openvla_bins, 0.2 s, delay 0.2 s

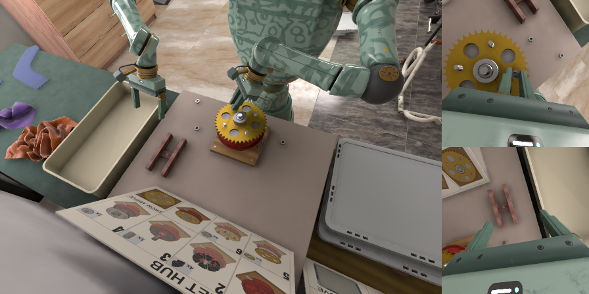R -243 -126 750, -14 78 61, -86 -40 31, 99. L 48 -149 770, -40 56 73, -26 -83 50, 16. Base. Camera 755, -9 -49 -87

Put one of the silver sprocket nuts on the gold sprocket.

128 128 128 128 128 128 230 128 129 127 133 115 88 73 128 128 128
